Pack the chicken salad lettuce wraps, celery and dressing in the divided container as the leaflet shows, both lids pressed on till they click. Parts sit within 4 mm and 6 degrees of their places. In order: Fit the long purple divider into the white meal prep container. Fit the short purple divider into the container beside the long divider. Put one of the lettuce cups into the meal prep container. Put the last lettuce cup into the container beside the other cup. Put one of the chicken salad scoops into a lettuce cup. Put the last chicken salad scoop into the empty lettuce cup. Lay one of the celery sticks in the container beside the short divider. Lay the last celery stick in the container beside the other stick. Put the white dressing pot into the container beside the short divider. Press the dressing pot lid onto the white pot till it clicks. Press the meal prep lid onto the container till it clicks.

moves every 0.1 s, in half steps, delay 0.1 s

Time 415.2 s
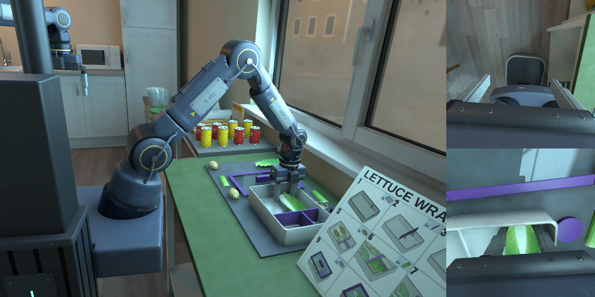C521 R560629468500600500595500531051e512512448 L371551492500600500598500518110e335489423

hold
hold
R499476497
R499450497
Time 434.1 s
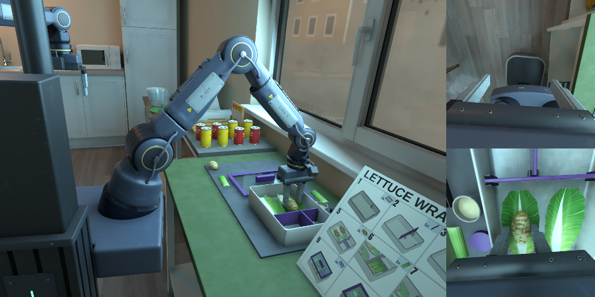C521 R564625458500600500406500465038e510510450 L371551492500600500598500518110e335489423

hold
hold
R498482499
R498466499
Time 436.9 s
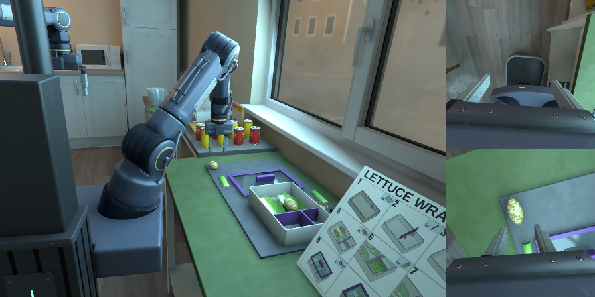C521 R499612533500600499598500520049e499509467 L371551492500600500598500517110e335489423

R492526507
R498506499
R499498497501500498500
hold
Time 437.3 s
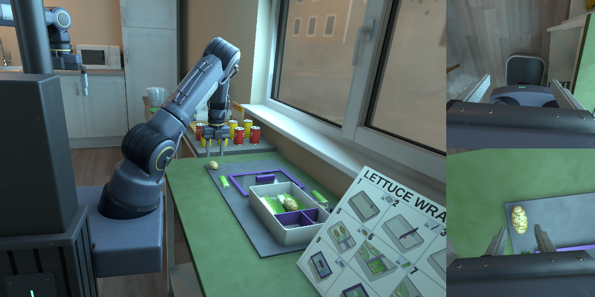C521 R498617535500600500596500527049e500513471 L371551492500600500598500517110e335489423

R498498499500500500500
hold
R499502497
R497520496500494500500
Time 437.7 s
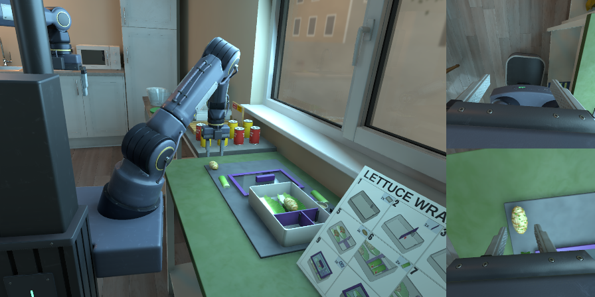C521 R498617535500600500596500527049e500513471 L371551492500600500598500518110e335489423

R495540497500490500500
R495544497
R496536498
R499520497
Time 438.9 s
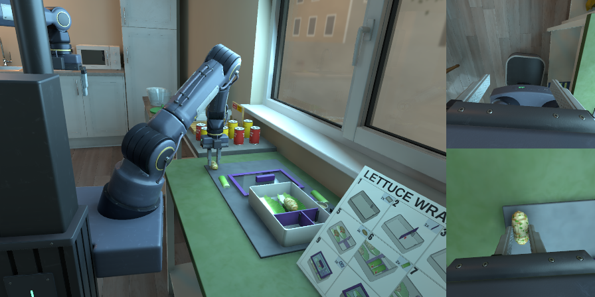C521 R497627535500600500595500532026e501518476 L371551492500600500598500518110e335489423

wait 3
R499462497
R500424496
R510404481
R522408460
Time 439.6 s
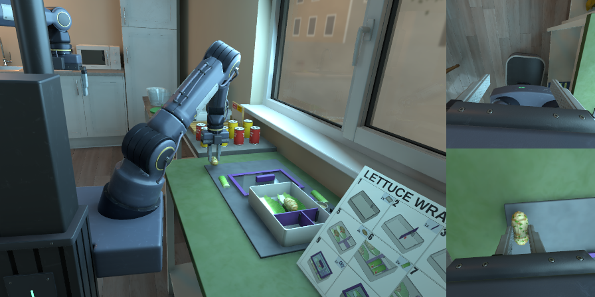C521 R497620534500600500595500532026e500514472 L371551492500600500598500518110e335489423

R542436427
R557470399
R568490382
R566496381
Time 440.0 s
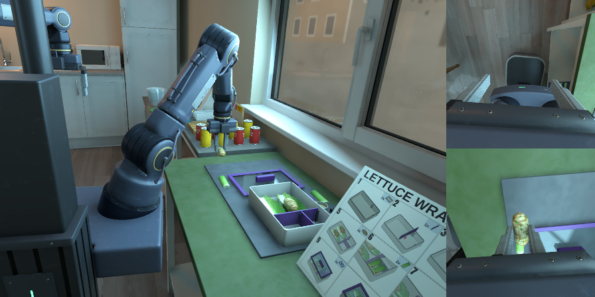C521 R505607520500600500595500532026e498503456 L371551492500600500598500517110e335489423

R566498383
R567498380500502500500
R566498386
R569498381
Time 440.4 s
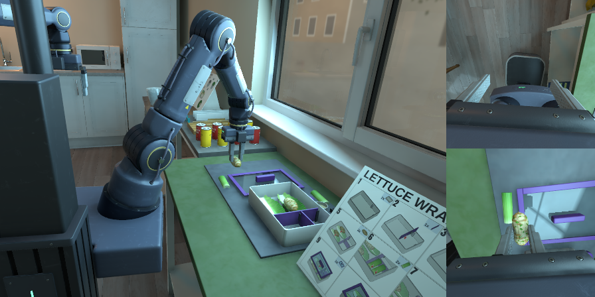C521 R520606496500600500595500531026e493497442 L371551492500600500598500518110e335489423

R567498381
R567498380
R566500386498500499500
R563504393
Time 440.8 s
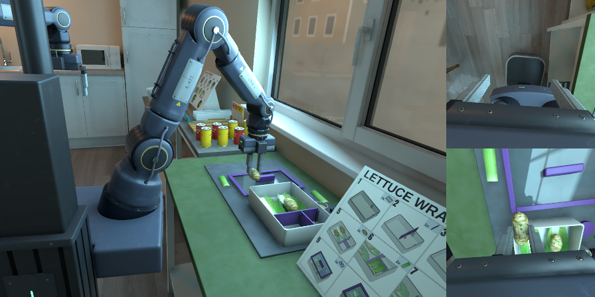C521 R534606470500600500595500531026e489494437 L371551492500600500598500518110e335489423

R547516417
R530524444
R514516474
hold
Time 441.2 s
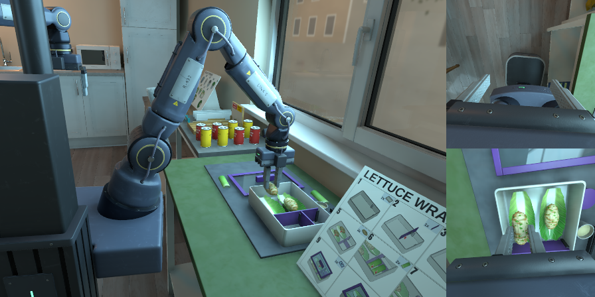C521 R545610453500600500595500531026e492495437 L371551492500600500598500518110e335489423

hold
R497498501500502500500
hold
R498498499500500500500
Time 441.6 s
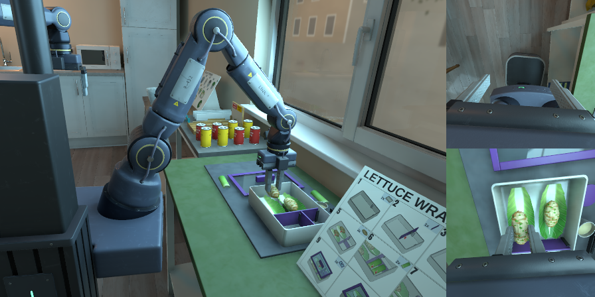C521 R545610452500600500595500530026e493496437 L371551492500600500598500518110e335489423

R497502496
R497518496500498500500
R498538499500496500500e528514499
R500550500500496500500
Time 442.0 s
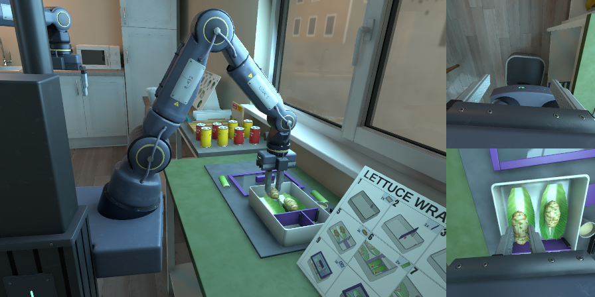C521 R545612452500600499595500531026e494496437 L371551492500600500598500517110e335489423

R499550497500496500500
R498538499
R498526499501498498500
R499514497
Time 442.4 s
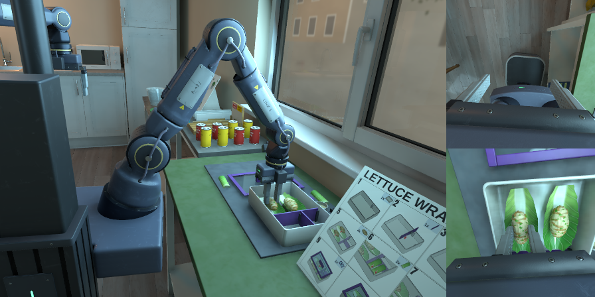C521 R545622452499600499594501533026e501501438 L371551492500600500598500517110e335489423

R499508497500498500512
hold
hold
hold
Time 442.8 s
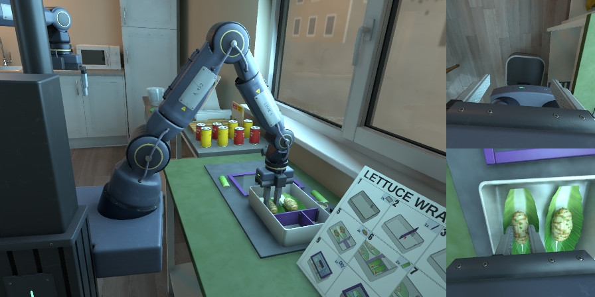C521 R545625452499600499594501534026e503502438 L371551492500600500598500518110e335489423

hold
hold
hold
hold
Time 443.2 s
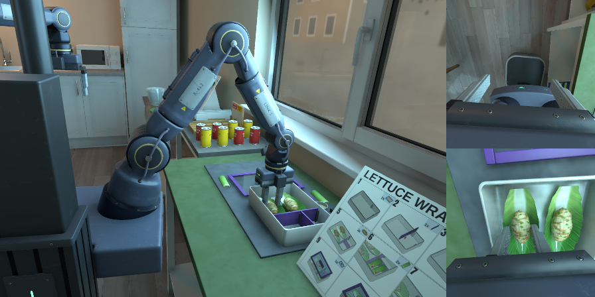C521 R545625452500600499594501534038e503502438 L371551492500600500598500517110e335489423

hold
R498484499
R498466499
R498448499
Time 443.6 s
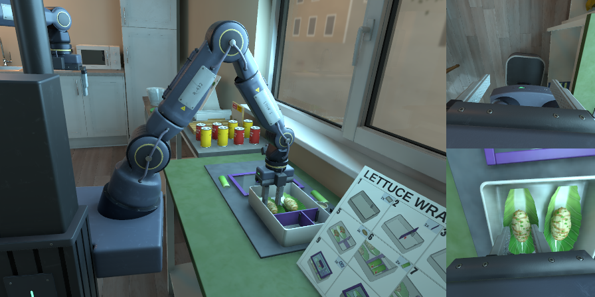C521 R545623452500600499594501534038e502501438 L371551492500600500598500517110e335489423

R495438504
R476442528500502500500
R452454558500504500497
R436474581500504500500
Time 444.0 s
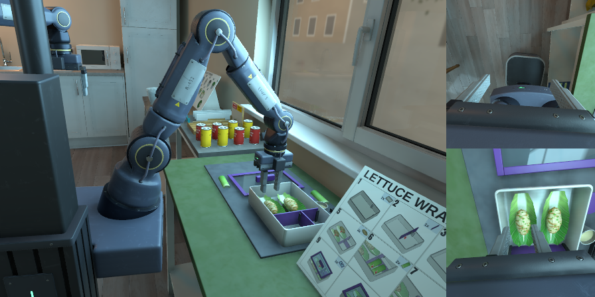C521 R542611456500600499594500533038e494496437 L371551492500600500598500518110e335489423

R427490592500504500500
R423498597502504501500
R423498597502504501500
R423498597502504501500
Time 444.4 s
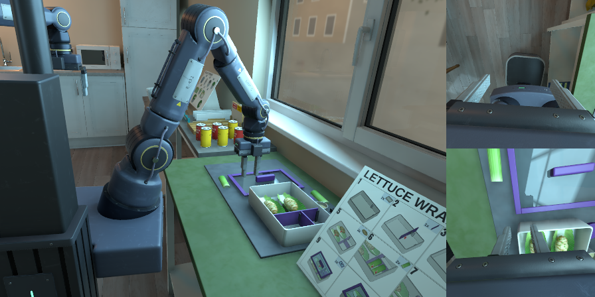C521 R527609476500600499595500531035e489494437 L371551492500600500598500517110e335489423

R426502594502504501500
R430514587500506500500
R442530573
R461540547
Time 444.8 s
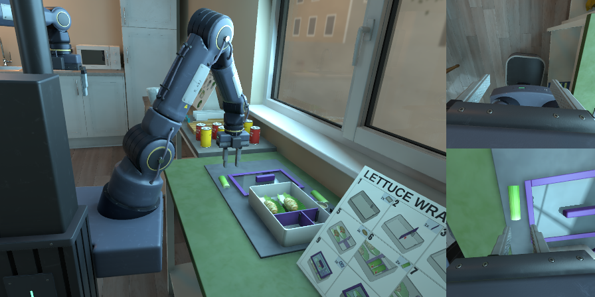C521 R512611496500600499596500527035e493496443 L371551492500600500598500517110e335489423

R482542520e528524529
R494528503
R498510499
R499498497503500499500
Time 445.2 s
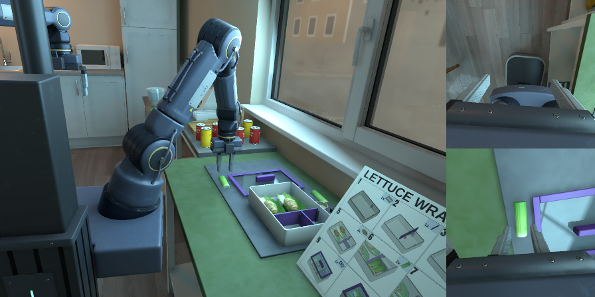C521 R508619500500600499596500527035e498501450 L371551492500600500598500517110e335489423

R499498497
hold
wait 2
R501498498
hold
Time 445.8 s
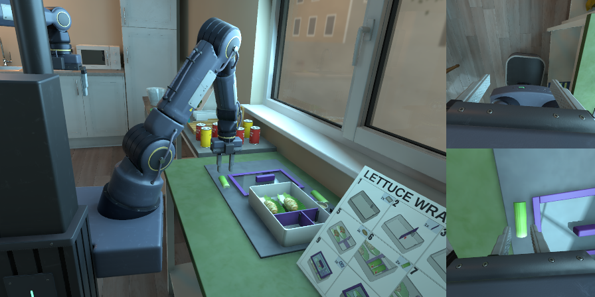C521 R508619500500600500596500527035e498501450 L371551492500600500598500518110e335489423

hold
hold
R499516497500504500500
R498534499500506500500
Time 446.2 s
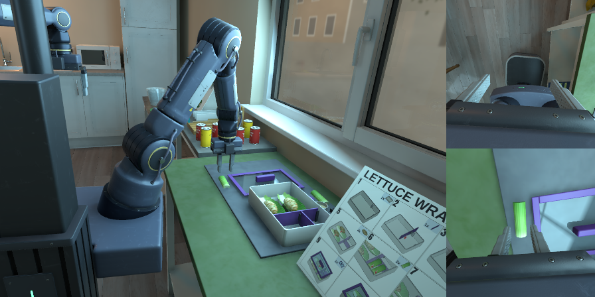C521 R509619500500600500596500527035e498501450 L371551492500600500598500518110e335489423

R498544499
R498542499
R497532496
R497522496500500500496
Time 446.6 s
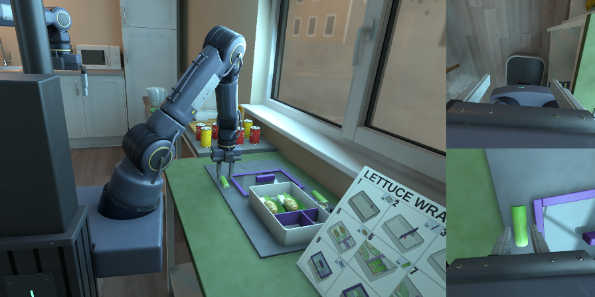C521 R508628501500600500597500525035e502505455 L371551492500600500598500517110e335489423

R499512497
R500506500
hold
R499498497501500498496
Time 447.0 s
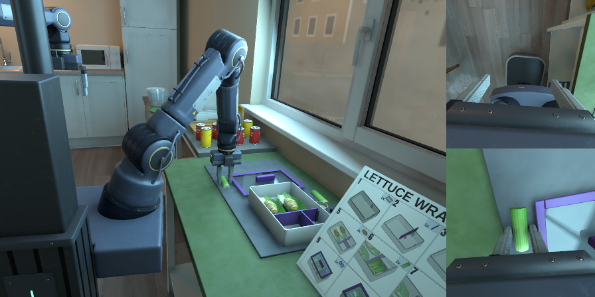C521 R508631501500600500597500524031e503507457 L371551492500600500598500517110e335489423

R499498497
R499498497500500500496
R498498499
R498498499500500500496
